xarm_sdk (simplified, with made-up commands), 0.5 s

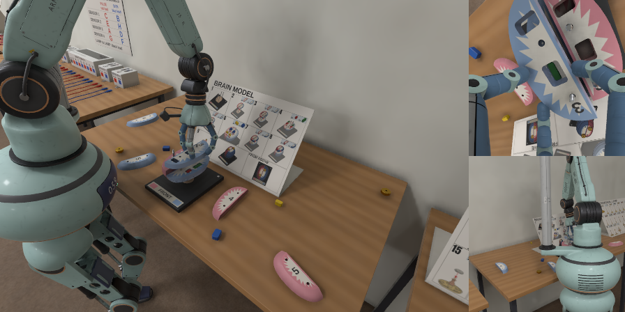R 343 54 143, -6 -21 -98, 31 93 -22, 57, tips 0 -31 144, 37 18 146, -34 14 146. Base. Camera 349 -611 598, 14 80 -58, 99 -14 4
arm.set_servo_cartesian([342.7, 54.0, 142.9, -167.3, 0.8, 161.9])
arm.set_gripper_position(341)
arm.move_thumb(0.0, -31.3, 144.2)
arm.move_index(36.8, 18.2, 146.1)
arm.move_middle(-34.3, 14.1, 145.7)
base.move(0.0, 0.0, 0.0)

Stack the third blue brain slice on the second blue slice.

arm.set_servo_cartesian([342.5, 54.2, 136.7, -167.1, 0.9, 161.9])
arm.set_gripper_position(253)
arm.move_thumb(0.0, -31.4, 144.3)
arm.move_index(23.0, 13.0, 143.2)
arm.move_middle(-22.2, 12.8, 142.9)
base.move(0.1, -0.1, 0.0)
